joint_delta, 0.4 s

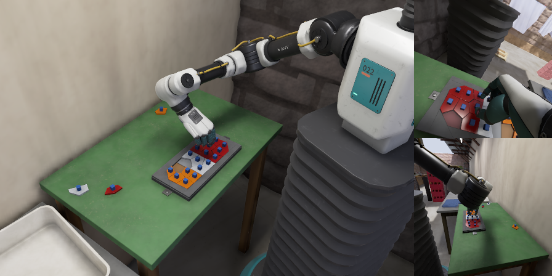R joints -3 56 104 94 -106 -82, 253 -389 937, -22 -6 -97, -26 97 0, 11, tips 15 28 125, 15 65 126, 6 44 74, -10 40 66, -21 39 59. Torso joints 448. Base. Camera 782 379 1726, -44 -63 -64, -84 55 3

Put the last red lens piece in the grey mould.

R497504499503505496501t500500500i500500500m500500500r500500499l500500500 B576521403
